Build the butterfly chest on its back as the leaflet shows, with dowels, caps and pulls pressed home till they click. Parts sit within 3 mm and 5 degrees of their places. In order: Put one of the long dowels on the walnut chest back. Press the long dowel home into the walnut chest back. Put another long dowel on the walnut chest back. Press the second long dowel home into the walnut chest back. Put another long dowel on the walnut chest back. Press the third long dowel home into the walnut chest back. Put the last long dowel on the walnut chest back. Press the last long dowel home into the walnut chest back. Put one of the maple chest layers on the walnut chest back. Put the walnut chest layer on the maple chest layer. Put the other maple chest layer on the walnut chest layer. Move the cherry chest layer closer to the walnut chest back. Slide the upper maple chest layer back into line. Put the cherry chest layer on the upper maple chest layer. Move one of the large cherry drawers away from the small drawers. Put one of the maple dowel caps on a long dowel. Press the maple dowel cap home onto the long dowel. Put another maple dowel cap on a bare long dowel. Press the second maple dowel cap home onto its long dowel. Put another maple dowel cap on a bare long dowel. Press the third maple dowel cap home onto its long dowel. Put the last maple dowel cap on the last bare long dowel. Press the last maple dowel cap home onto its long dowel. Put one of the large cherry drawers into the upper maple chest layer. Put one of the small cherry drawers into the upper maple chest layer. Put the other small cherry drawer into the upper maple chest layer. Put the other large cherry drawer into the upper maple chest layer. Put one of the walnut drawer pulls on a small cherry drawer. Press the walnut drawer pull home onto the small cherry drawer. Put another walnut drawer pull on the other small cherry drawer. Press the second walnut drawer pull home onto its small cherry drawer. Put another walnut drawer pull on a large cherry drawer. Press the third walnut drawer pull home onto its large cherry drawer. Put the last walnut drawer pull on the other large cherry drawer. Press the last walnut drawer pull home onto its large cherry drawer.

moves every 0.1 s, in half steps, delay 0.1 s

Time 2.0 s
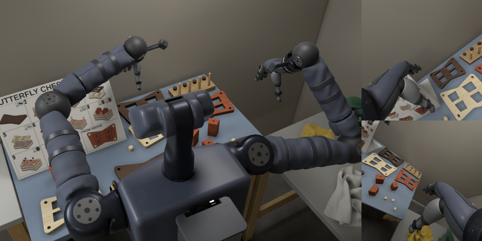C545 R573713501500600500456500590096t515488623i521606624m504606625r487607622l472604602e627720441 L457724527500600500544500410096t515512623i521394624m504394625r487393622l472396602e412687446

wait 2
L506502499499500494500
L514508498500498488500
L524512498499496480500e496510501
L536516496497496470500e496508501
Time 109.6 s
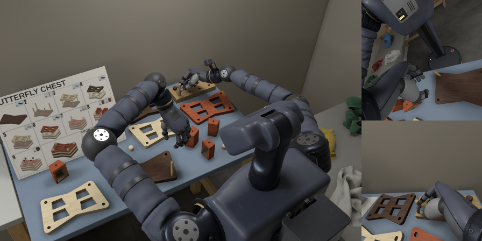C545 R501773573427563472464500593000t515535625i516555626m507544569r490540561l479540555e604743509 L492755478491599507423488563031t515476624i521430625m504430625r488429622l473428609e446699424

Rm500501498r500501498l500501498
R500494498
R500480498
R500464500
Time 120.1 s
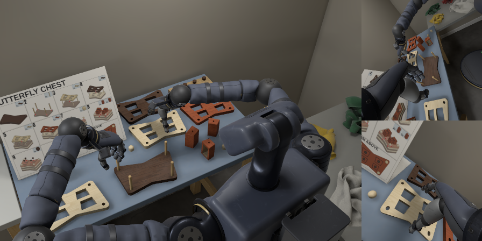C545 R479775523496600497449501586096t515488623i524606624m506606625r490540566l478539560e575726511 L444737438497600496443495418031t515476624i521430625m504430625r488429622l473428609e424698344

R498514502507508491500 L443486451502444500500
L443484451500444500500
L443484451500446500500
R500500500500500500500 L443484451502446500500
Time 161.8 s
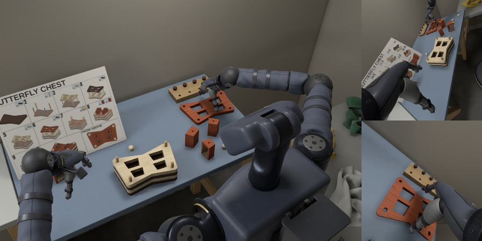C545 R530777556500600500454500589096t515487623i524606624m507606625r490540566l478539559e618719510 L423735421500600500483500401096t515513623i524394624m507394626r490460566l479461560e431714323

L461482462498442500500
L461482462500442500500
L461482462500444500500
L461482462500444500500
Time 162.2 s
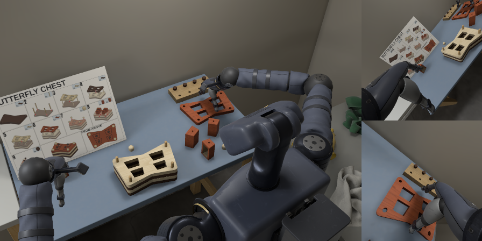C545 R530777556500600500454500589096t515487623i524606624m507606625r490540566l478539559e618719510 L414732412500600500526500403096t515513623i524394624m507394626r490460566l479461560e434717318

L462484464500444500500
L464486467498448500500
L471486472498458500500
L483492485500476500500
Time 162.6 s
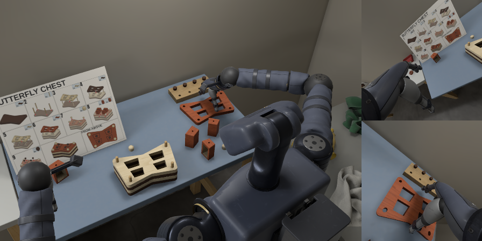C545 R530777556500600500454500589096t515487623i524606624m507606625r490540566l478539559e618719510 L406728405500600500561500421096t515513623i524394624m507394626r490460566l479461560e435718317

hold
hold
hold
hold
R503516504
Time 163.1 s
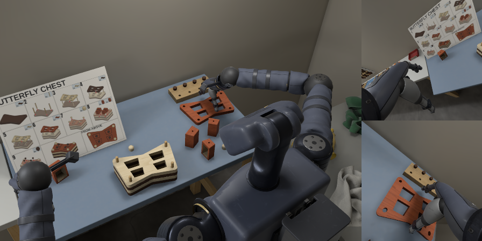C545 R530777556500600500454500589096t515487623i524606624m507606625r490540566l478539559e618719510 L405727404500600500566500425096t515513623i524394624m507394626r490460566l479461560e435718316

R505532505
R503538504
R500536502
R500528500
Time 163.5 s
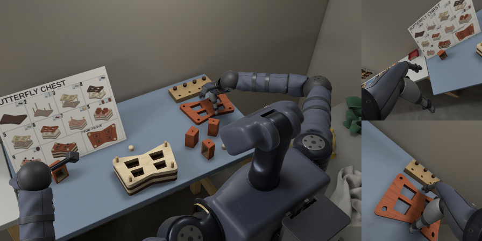C545 R530784557500600500454500589096t515487623i524606624m507606625r490540566l478539559e618722510 L405728404500600500566500425096t515513623i524394624m507394626r490460566l479461560e435718316

R502522500
hold
R500504500
hold
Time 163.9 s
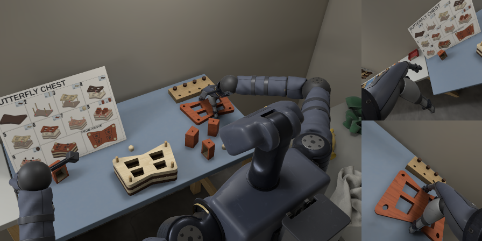C545 R531787557500600500454500589096t515487623i524606624m507606625r490540566l478539559e618723510 L405728404500600500566500425096t515513623i524394624m507394626r490460566l479461560e435718316

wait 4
Rt500505501i500495501m500494500
hold
Rt501506502i500494501m500494501
Rt501501501i500499501m500494501
Rt500507502i500497501m500497500
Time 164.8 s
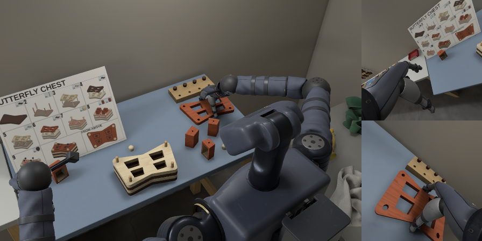C545 R531787557500600500454500589096t515489623i524602625m507601625r490540566l478539559e618723510 L405727404500600500566500425096t515513623i524394624m507394626r490460566l479461560e435718316

Rt500517504i500491502m500492501r500500498l501500498
Rt500527504i499485502m499488500r500500497
R502502500500500498500t500531504i499485502m499488500l501500497
Ri500486502r500500497
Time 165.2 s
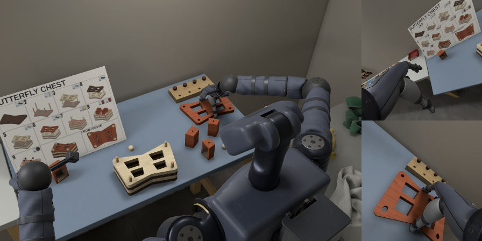C545 R530787557500600500454500589094t514490624i523600626m507598626r490540564l479539558e618723510 L405728404500600500566500425096t515513623i524394624m507394626r490460566l479461560e435718316

Ri500486502r500500497l500500498
R500502500t501530504i500486502r500500497l500500498
hold
Rt502530504i500486502r500500497l500501498
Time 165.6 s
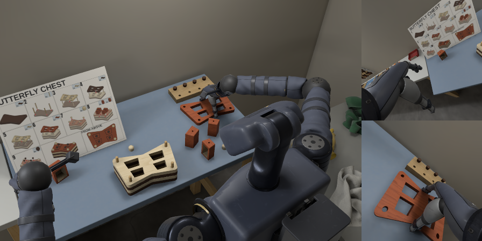C545 R531787557500600500454500589094t514490624i523600626m507598626r490540560l479540555e618723510 L405728404500600500566500425096t515513623i524394624m507394626r490460566l479461560e435718316

R500496500
R500484500i500486502r500501497l500501498
R500464498
R497442496
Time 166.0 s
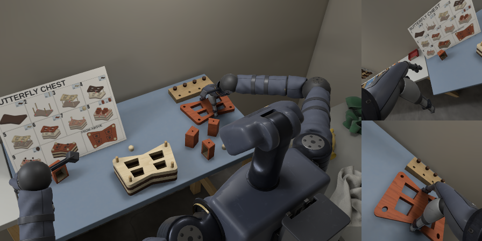C545 R531783557500600500454500589093t514490624i523598626m507598626r491541557l479541552e618722510 L405728404500600500566500425096t515513623i524394624m507394626r490460566l479461560e435718316

R491424483500502500500i500489501r499501499l500501499e500468502
R482414464
R469418446500502500500
R458434428500502500500t501530504i500491501m499488500r500502499l500500499
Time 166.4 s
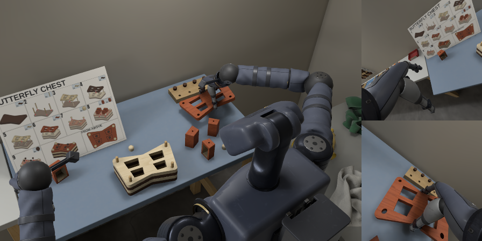C545 R527767550500600500455500589092t514491624i523597627m507598626r490541557l478542552e617716510 L405727404500600500566500425096t515513623i524394624m507394626r490460566l479461560e435718317

R453456414500502500500
R450474407500502500500e453482510
R448488405500502500500e445486511
R448496405500502500500e437490510
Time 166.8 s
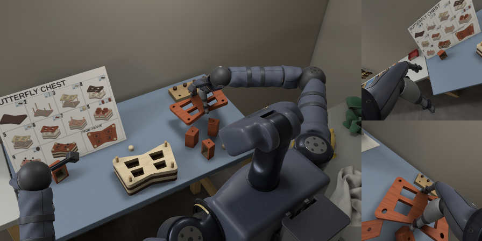C545 R516760531500600501456499590092t514491624i523597627m506598626r490543556l478542551e608713512 L405727404500600500566500425096t515513623i524394624m507394626r490460566l479461560e435718317

R447500403500502500500e431494509
R447500403e424494507
R445498404498502500500e415490502
R445498404
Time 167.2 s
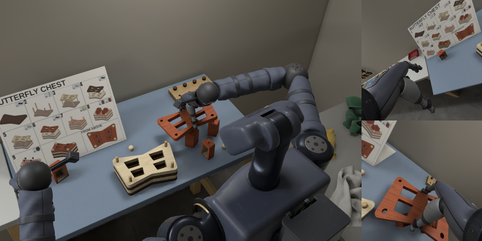C545 R504760510500600501458499591092t514491624i523597627m506598626r490543556l478542551e592711514 L405728404500600500566500425096t515513623i524394624m507394626r490460566l479461560e435718316

R447500403500502498500
R447500401500502500500
R447500403500502500500t504529504i501491501
R448500407498502500500e404498473 L500500498
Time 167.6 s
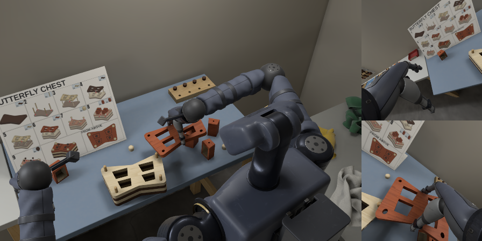C545 R493760490500600501460499592092t513492624i522597627m506599626r490543556l478542551e571711511 L405727404500600500566500425096t515513623i524394624m507394626r490460566l479461560e435718317

R454500420e416492469
R465500437e434484470
R479500457500500500500e456484477
R489498482
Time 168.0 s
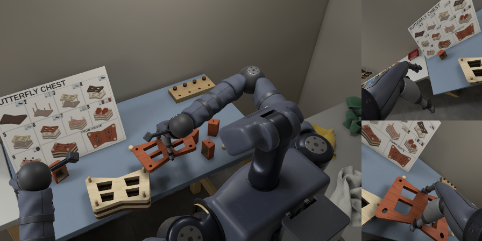C545 R486760476500600501461499592092t514491624i523598627m506599626r490543556l478542551e557708505 L405728404500600500566500425096t515513623i524394624m507394626r490460566l479461560e435718317

R497498496
hold
hold
hold
hold
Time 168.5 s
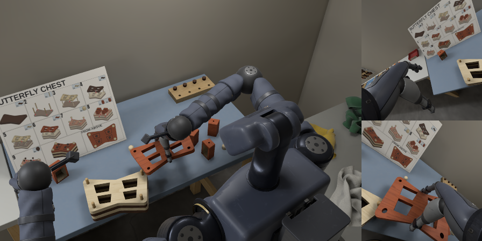C545 R485760475500600500460500592092t514491624i523597627m506599626r490543556l478542551e556708505 L405727404500600500566500425096t515513623i524394624m507394626r490460566l479461560e435718316

hold
R507498507
R512496514
R512496522
R507496531500502502500t500529504i501491501m499487500
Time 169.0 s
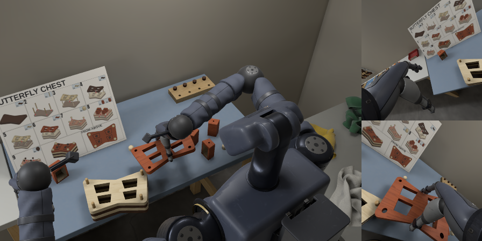C545 R487760477500600500460500592092t515491624i523597627m506599626r490543556l478542551e559708506 L405728404500600500566500425096t515513623i524394624m507394626r490460566l479461560e435718316

R499498545499502504500
R493500558499500508500
R489502567500500512500
R489502569498500512500e543508515
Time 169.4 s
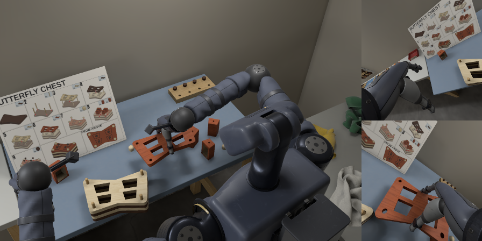C545 R486760488496600500461498592092t514491624i523597627m506599626r490543556l478542551e567710509 L405728404500600500566500425096t515513623i524394624m507394626r490460566l479461560e435718316

R491504568498500511500e538508512
R491504568500500512500t501523502i500493500m500490499e543512513
R493510568498500512500t501510498i499497498m501496499e538516510
R495512568498500512500t500476496i500517496m501497499r500497510l501497509
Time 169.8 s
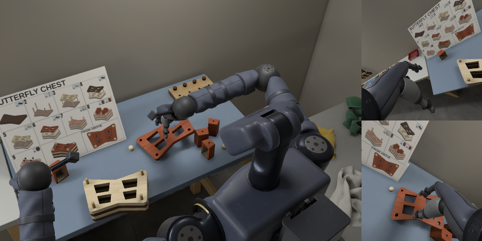C545 R483761502487599499461496592049t515520628i523583629m506586625r490543556l478542551e575712512 L405727404500600500566500425096t515513623i524394624m507394626r490460566l479461560e435718316

R499510543t500476497i501516496m500495500
Rt500483497i501508497m500495500
Rm500495500
R500500498t500502499i500496500m500495500
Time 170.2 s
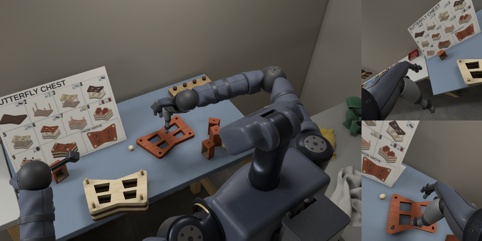C545 R483762510483598498461495592072t515501625i524596625m506580625r490540565l479539559e578714513 L405727404500600500566500425096t515513623i524394624m507394626r490460566l479461560e435718317

R500500500t500506500i500494500m500495500
Rt500507500i500494500m500495500
Rt500506500i500495500m500496500
Rt500506500i500494500m500496500
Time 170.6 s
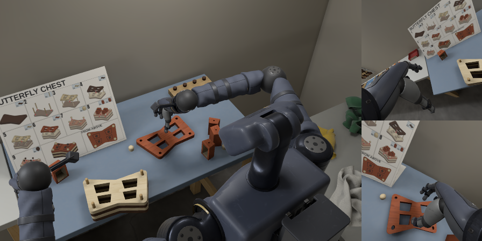C545 R483762510483598498461495592060t515507624i524589625m506574625r490540566l479539560e578714513 L405727404500600500566500425096t515513623i524394624m507394626r490460566l479461560e435718317

Rt500506500i500494500m500496500
Rt500505500i500494500m500496500
Rt500505500i500495500m500496500
Rt499505500i500495500m500496500
